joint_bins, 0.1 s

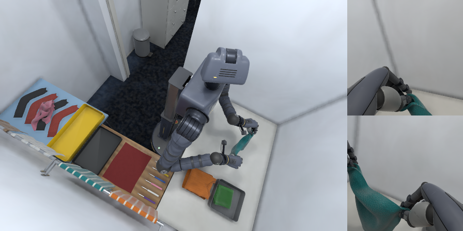R joints -6 35 -23 131 16 -44 41, 446 -105 1074, 30 47 -83, 91 12 39, 0, tips 15 42 124, 22 51 126, 6 50 125, -12 47 122, -27 49 109. L joints 15 13 -54 127 -48 -104 87, 464 94 1127, 59 -3 -80, -60 -69 -42, 0, tips 14 -41 125, 22 -55 127, 2 -52 126, -13 -47 122, -28 -49 109. Torso joints 890. Base. Camera 48 -497 2085, -10 38 -92, 85 51 12

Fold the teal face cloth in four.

133 133 126 133 130 120 124 0 128 128 128 128 128 128 128 128 128 128 128 128 128 128 128 120 129 128 131 123 132 131 0 128 128 128 128 128 128 128 128 128 128 128 128 128 128 128 128 128 128 128
